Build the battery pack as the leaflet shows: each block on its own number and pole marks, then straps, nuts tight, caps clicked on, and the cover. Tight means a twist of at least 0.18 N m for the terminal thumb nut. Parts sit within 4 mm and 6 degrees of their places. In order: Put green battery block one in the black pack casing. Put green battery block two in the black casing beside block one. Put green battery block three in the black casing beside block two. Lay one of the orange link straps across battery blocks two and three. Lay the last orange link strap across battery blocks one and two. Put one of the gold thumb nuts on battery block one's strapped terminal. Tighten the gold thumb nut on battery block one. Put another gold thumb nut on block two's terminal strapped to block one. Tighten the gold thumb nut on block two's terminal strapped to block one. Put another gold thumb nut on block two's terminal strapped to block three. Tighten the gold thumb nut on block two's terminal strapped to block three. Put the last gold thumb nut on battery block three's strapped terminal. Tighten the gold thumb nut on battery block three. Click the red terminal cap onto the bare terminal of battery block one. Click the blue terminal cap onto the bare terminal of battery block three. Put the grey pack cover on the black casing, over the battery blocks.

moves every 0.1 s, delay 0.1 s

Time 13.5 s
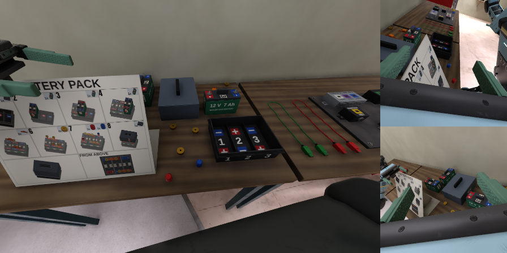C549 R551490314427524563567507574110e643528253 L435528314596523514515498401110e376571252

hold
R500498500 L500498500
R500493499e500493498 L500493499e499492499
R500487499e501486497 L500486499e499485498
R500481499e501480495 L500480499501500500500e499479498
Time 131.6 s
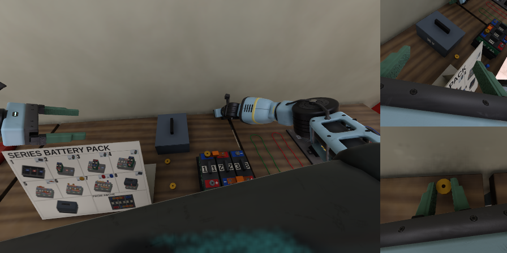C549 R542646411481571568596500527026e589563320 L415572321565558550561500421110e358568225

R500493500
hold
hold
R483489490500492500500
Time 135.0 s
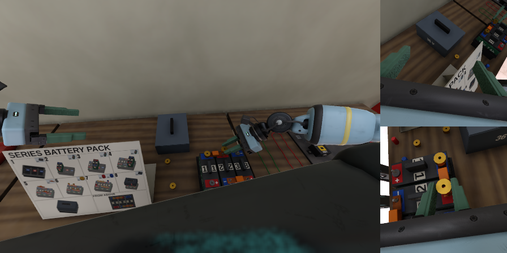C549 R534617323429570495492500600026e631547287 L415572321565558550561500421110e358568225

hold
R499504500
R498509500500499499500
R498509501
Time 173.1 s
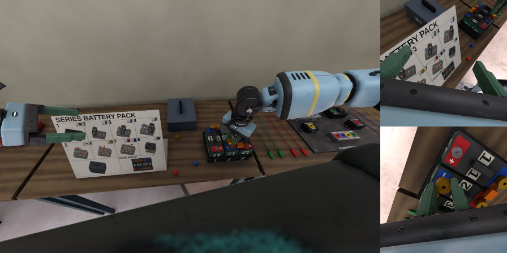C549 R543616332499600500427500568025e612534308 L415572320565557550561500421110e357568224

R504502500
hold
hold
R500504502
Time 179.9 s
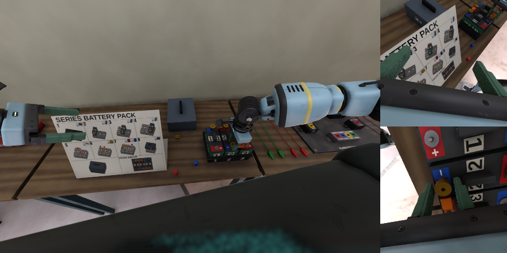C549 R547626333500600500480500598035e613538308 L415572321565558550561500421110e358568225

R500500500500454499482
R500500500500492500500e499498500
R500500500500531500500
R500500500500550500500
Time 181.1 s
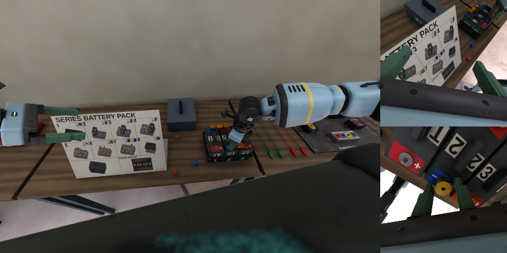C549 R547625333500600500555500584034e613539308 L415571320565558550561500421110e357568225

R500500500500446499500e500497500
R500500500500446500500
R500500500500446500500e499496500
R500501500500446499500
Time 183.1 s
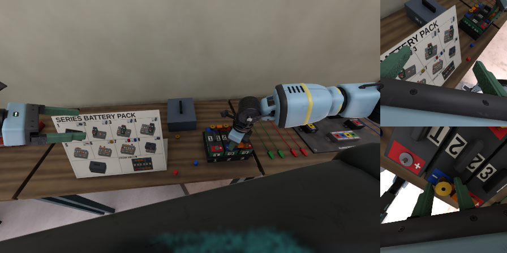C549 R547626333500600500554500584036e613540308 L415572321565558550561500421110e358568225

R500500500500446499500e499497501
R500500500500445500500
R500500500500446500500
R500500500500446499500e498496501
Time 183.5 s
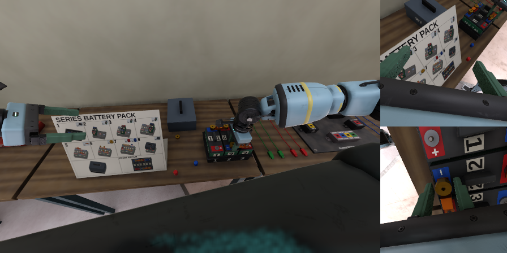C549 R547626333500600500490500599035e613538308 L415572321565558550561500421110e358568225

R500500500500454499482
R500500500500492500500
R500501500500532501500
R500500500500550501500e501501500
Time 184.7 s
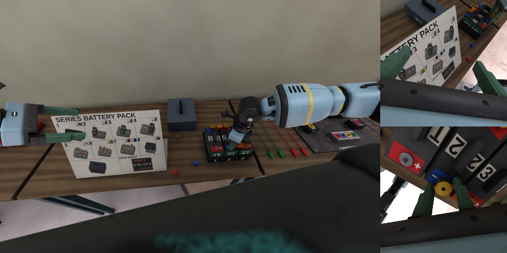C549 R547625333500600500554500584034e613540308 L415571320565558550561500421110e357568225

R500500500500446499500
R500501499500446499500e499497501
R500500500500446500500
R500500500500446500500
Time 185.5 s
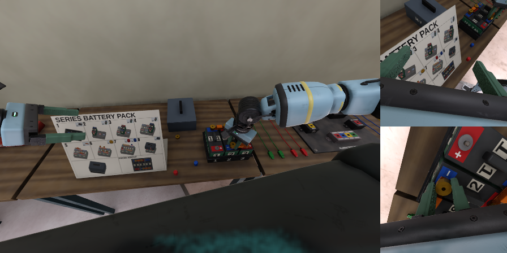C549 R547625333500600500433500574026e613537308 L415572320565558550561500421110e358568224

R500500500500554501500
R500500500500554501500
R500500500500554501500
R500500500500554501500e501501499
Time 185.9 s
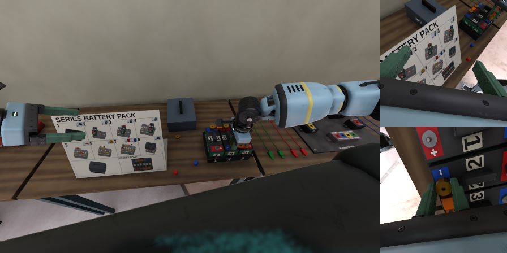C549 R547625333500600500495500600025e613539308 L415572321565558550561500421110e357568225

R500500500500547501510
R500500500500509500509
R500500500500469500500
R500499501500450500500e499496501
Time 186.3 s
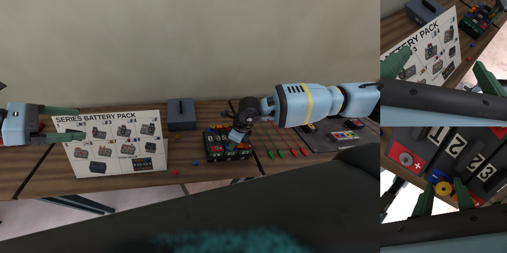C549 R547626333500600500555500584034e613540308 L415572321565558550561500421110e358568225

R500500500500446499500
R500500500500445499500
R500499500500446500500e499497500
R500500500500447500500
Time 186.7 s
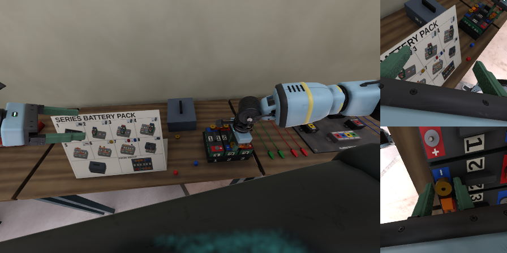C549 R547625333500600500479500598034e613538308 L415571320565558550561500421110e358568224

R500500500501454499482
R500501500500491500500e498499501
R500500500500531501500
R500500500500551501500
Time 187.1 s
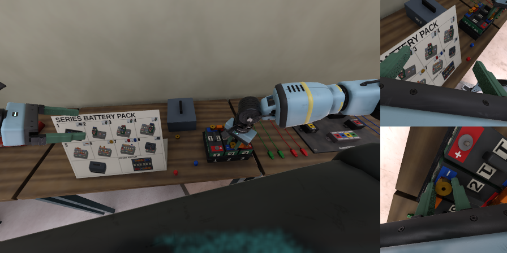C549 R547625333500600500433500574027e612538308 L415572321565558550561500421110e358568225

R500500500500554500500e500502500
R500500500500554501500
R500500500500554501500
R500500500500554501500e501501500
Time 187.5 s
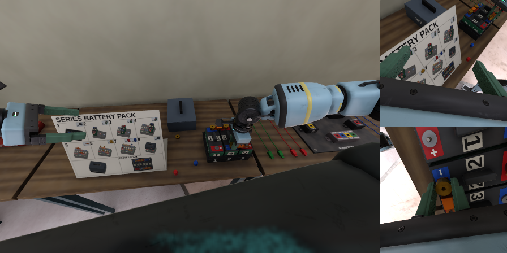C549 R547626333500600500494500600026e613539308 L415572321565557550561500421110e358568225

R500500500500546501510
R500500500500509500508
R500500500500469500500
R500500500500450500500e497496501
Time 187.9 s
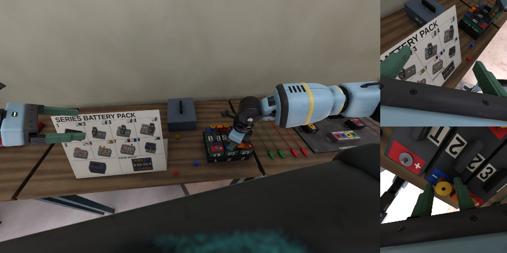C549 R547625333500600500555500584034e613539308 L415571320565558550561500421110e358568224

R500500500500446499500
R500499500500445499500
R500500500500446499500
R500500500500447500500e498497501
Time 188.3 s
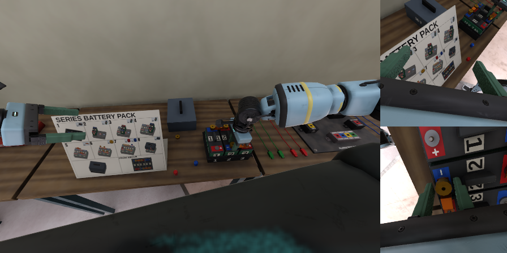C549 R547625333500600500490500599034e613538308 L415572321565558550561500421110e358568225

R500500500500454500483
R500500500500491500500
R500500500500531500500
R500500500500550500500e500501500
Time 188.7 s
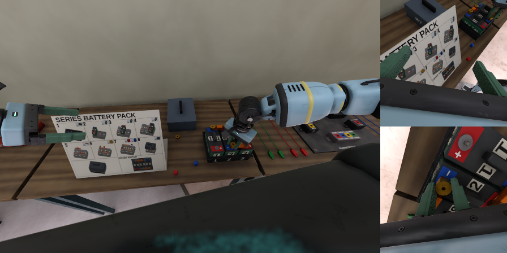C549 R547625333500600500429500571026e613538308 L415572321565558550561500421110e358568225

R500500500500550501500
R500500500500532501500
hold
R500500500500502500500
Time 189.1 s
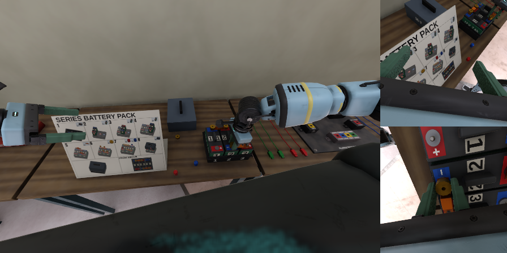C549 R547625333500600500491500600026e613539308 L415572321565558550561500421110e358568225

hold
hold
R500500500500522500500
R500500500500545500500e500500500
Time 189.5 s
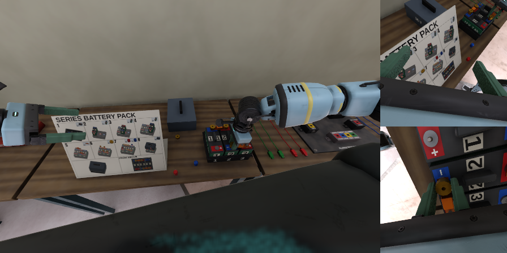C549 R547625333500600500492500600026e613539308 L415572321565558550561500421110e358568225

R500500500500553501500
R500500500500546501510
R500500500500509500509
R500500500500469500500e498496501
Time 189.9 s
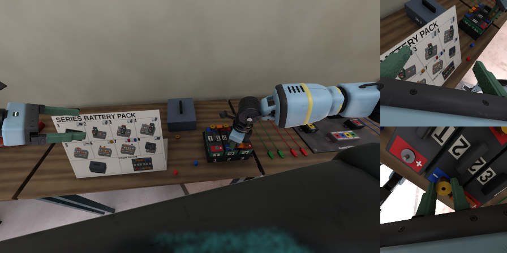C549 R547626333500600500557500582026e613540308 L415572321565558550561500421110e358568225

R500500500500449499500
R500499501500446499500
R500500500500446500500e499498501
R500500500500446500500
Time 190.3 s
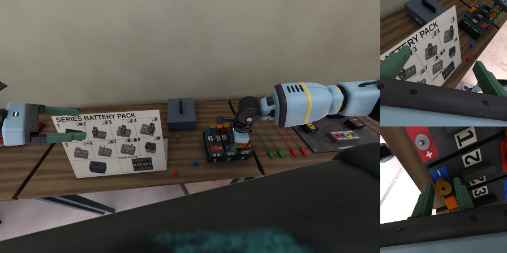C549 R547626334500600500500500600035e613539309 L415572321565558550561500421110e358568225

R500500500500446499500
R500499500500454499482e499496500
R500500500500491500500
R500500500500531501500
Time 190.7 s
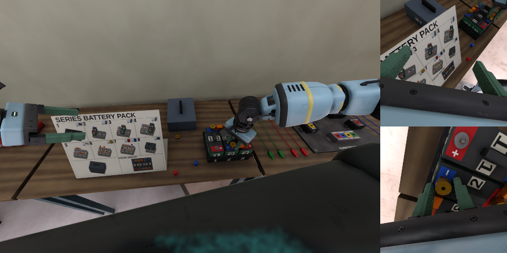C549 R547625333500600500430500572029e612538309 L415572321565558550561500421110e357568225

R500500500500551501500e501502500
R500500500500554501500
R500500500500554501500
R500500500500554500500e500502500
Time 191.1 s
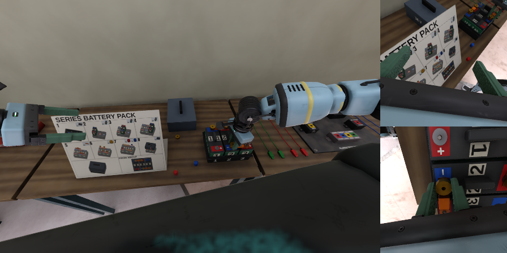C549 R547625333500600500484500599026e613538308 L415572320565558550561500421110e358568224

R500500500500554500500
R500500500500547501510
R500500500500509500509e500499500
R500500500500468500500
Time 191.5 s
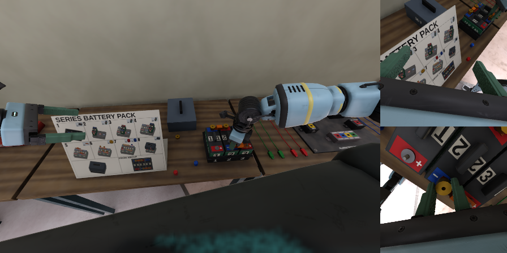C549 R547625333500600500558500582034e613540308 L415572320565558550561500421110e358568225

R499500501500450500500
R500501500500446499500e498497501
R500500500501446499500
R500499500500446500500
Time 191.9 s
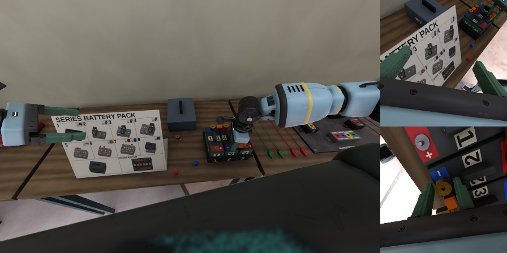C549 R547626333500600500500500600035e613539308 L415572321565558550561500421110e358568225

R500501499500446499500e499497501
R500500500500454499482
R500500500500491500500
R500499501500532501500
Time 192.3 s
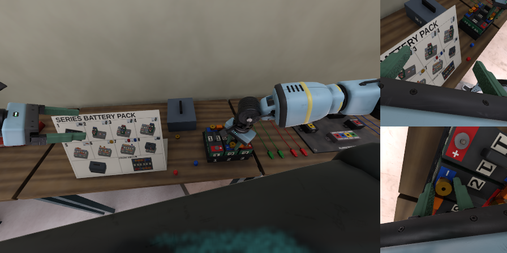C549 R547626333500600500430500572027e612538309 L415572321565558550561500421110e358568225

R500499501500551501500e500500500
R500499501500554501500
R500499500500554501500
R500499500500554501500e501502499
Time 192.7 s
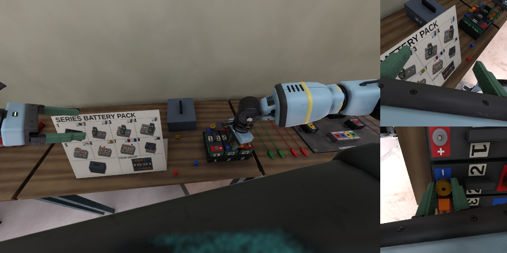C549 R547625333500600500484500599026e613538308 L415572321565558550561500421110e358568225

R500499500500554500500
R500499500500546500510
R500499500500509500508
R500500500500469500500e499497500
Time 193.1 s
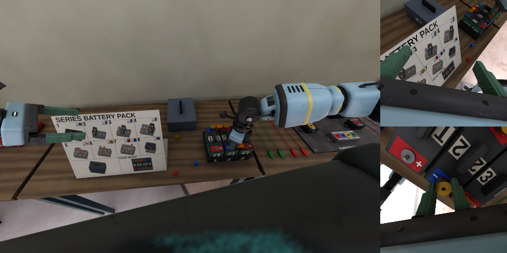C549 R547625333500600500557500582031e613540308 L415572321565558550561500421110e357568225

R500501500500450500500
R500500500500446499500
R500501499500446499500e499497501
R500500500500446500500
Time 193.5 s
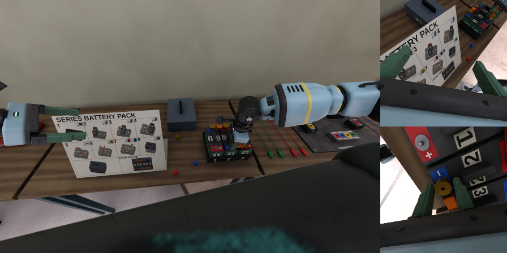C549 R547626334500600500500500600034e613539309 L415572321565558550561500421110e358568225

R500500500500446500500
R500500500500454499483e499496501
R500500500500491500500
R500500500500531500500
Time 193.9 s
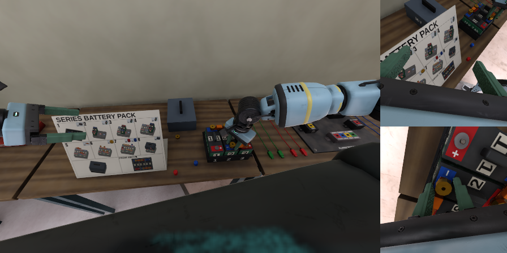C549 R547626333500600500431500572032e612538309 L415572321565558550561500421110e357568225

R500500500500551501500e500502500
R500500500500554501500
R500500500500554501500
R500500500500554500500
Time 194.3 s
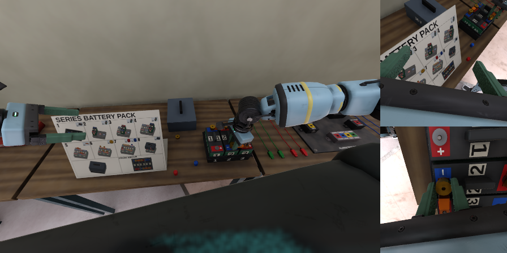C549 R547625333500600500485500599025e613538308 L415572321565558550561500421110e358568225

R500500500500554500500e500500500
R500500500500546501510
R500500500500509500509
R500500500500469500500
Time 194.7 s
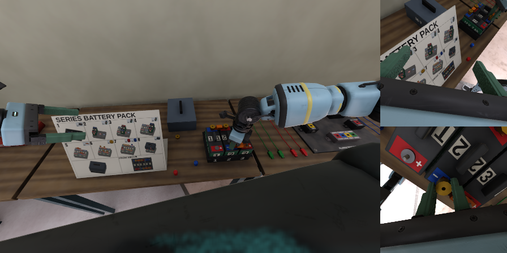C549 R547626333500600500557500582032e613539308 L415572321565558550561500421110e358568225

R500499500500450500500e499496501
R500500500500446499500
R500500500501446499500
R500499500500446500500e499497500
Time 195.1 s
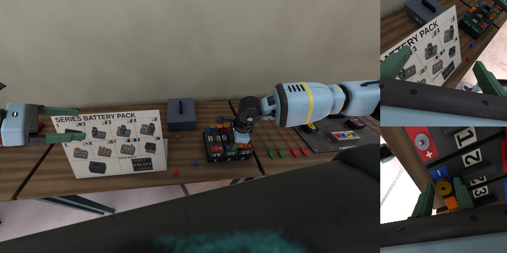C549 R547625333500600500510500599034e613538308 L415572320565558550561500421110e357568224

R500500500500446500500
R500500501500454500482
R500501500500491500500
R500500500500531500500e500499500
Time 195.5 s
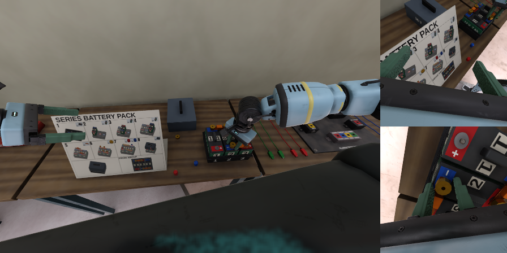C549 R547625333500600500436499577034e613538308 L415571320565558550561500421110e357568225

R500500500500550500500
R500500500500550500500
R500500500500532501500
hold
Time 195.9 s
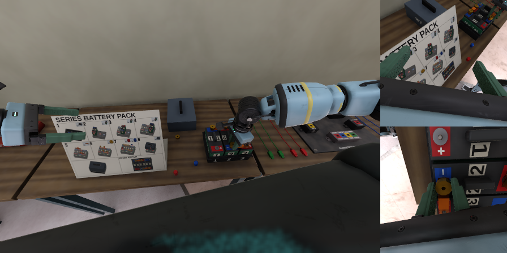C549 R547625333500600500482500598026e613539308 L415572321565558550561500421110e358568225

R500500500500502500500
hold
hold
R500500500500522500500e499498501
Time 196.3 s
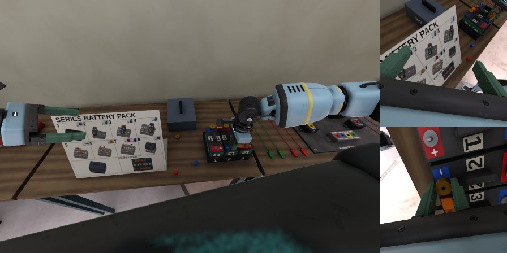C549 R547625333500600500492500600026e613539308 L415572321565558550561500421110e358568225

R500500500500545500500
R500500500500553501500
R500500500500546501510e501501499
R500500500500509500508
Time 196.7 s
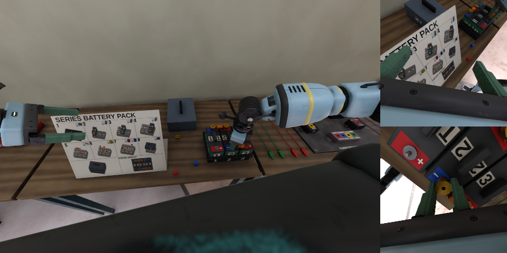C549 R547625333500600500551500586026e613539308 L415571320565558550561500421110e358568224

R499500501500469500500
R500500500500450500500
R500500500500446499500e500496500
R500500500500446499500
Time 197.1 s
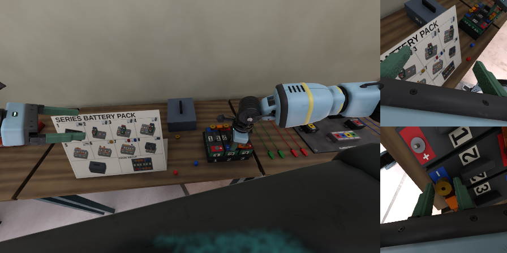C549 R547625333500600500510500599034e613539308 L415572321565558550561500421110e358568224

R500500500500446500500e498495501
R500501500500446500500
R500499500500454499483
R500499500500491500500
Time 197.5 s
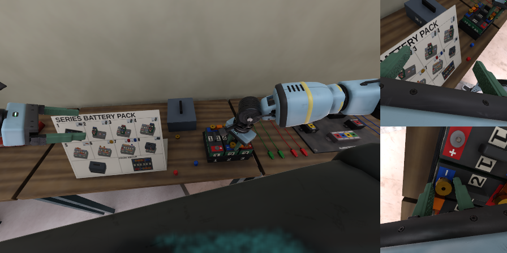C549 R547625333500600500436500577034e613538308 L415572321565558550561500421110e358568225

R500500500500531500500e500500500
R500500500500550500500
R500500500500554501500
R500500500500554501500e501502499
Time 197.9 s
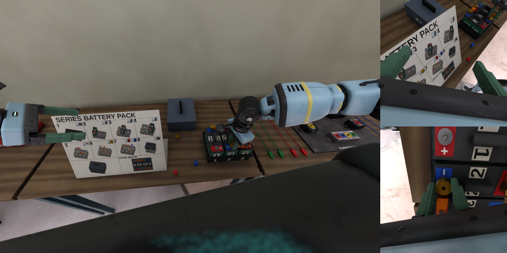C549 R547625333500600500474500597025e612538309 L415572321565558550561500421110e358568225

R500500500500554501500
R500500500500554501500
R500500500500547500510e501501500
R500500500500509500509
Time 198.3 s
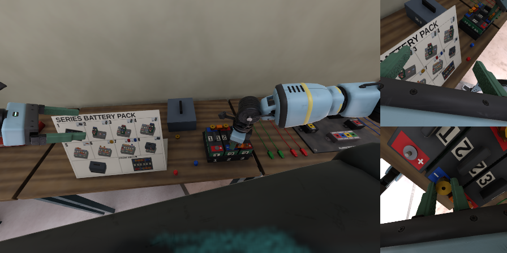C549 R547625333500600500552500586025e613540308 L415572321565558550561500421110e358568225

R500500500501468500500
R500500500501450500500e499497500
R500500500500446499500
R500500500500446499500
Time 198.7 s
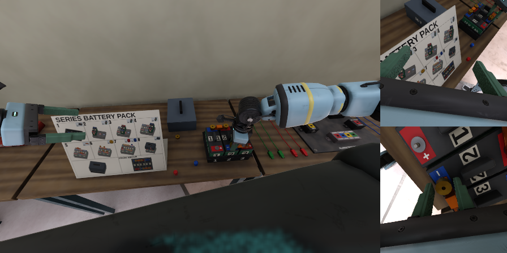C549 R547625333500600501510500599034e613539308 L415571321565558550561500421110e357568225

R500501500500446499500e499497501
R500500500500446499500
R500499500500453499466
R500499500500488500500
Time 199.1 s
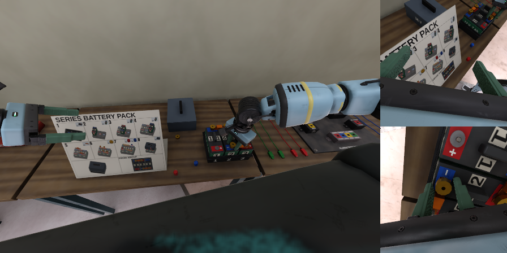C549 R547625333500600501436500576034e612538308 L415572320565558550561500421110e358568224

R500500500499525501500e500500500
R500501500499542501500
R500501500500545500500
R500501500500545500500
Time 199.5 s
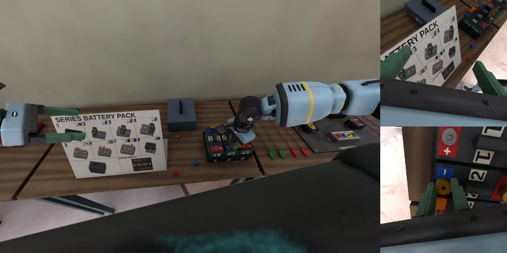C549 R547625333500600500465500594026e613538308 L415571320565558550561500421110e358568224

R500501500500542501500e499500500
R500500500500526501500
R500500500500510500500
hold
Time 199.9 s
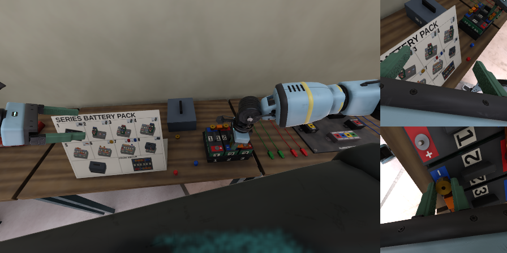C549 R547625333500600500512500599026e613538308 L415572321565558550561500421110e358568225

hold
R500500500500521500500
R500500500500538501500
R500500500500529501500
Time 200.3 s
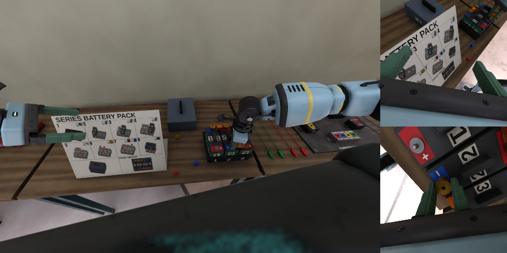C549 R547625333500600500532500595026e613538308 L415572321565558550561500421110e358568225

hold
hold
hold
R500501501500501500510
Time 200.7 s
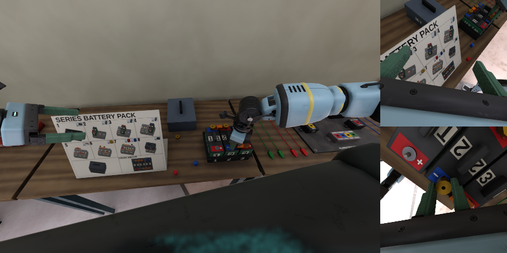C549 R547625333499600500547500588026e613539308 L415572321565558550561500421110e357568225

R500501501500501500508
R499500500
hold
R500491500
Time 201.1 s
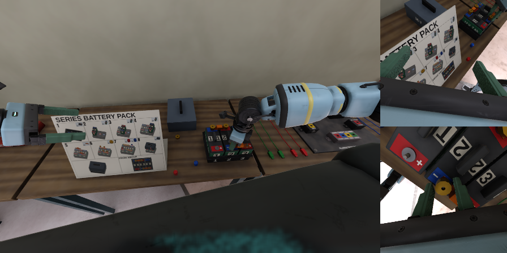C549 R547625333499600500548500588034e613539308 L415572321565558550561500421110e357568225

R500475500
R489470503500501500504
R468480507500503500500e474486518
R453490514500506499506
